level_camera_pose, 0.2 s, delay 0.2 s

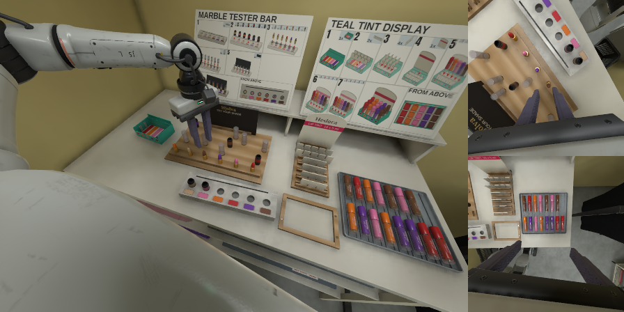R 438 203 86, 0 100 0, 88 0 -47, 128. L -104 378 394, 0 100 -1, -71 -1 -71, 34. Base. Head 28 49. Camera 1335, 0 76 65, 100 0 0
R610551271500600500588500453128 L474594349500600499429499429034 B500500500 E500500

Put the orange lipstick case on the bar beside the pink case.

R610551272500600500588500453128 L472595371500600500412500452034
